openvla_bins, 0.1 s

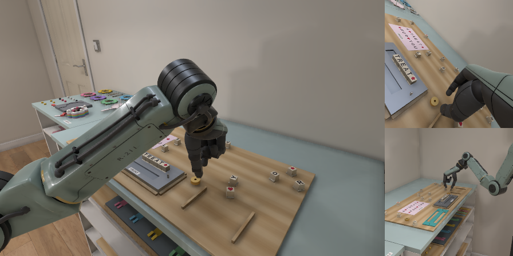R 25 95 509, 3 90 44, 36 -42 83, 13, tips 20 33 149, 21 79 150, 8 52 89, -13 49 79. Base. Camera 1220, -1 -92 -40

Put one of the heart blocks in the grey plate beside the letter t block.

143 133 120 129 118 123 28 128 128 128 128 128 128 128 128 128 128 128 128 128 128 128
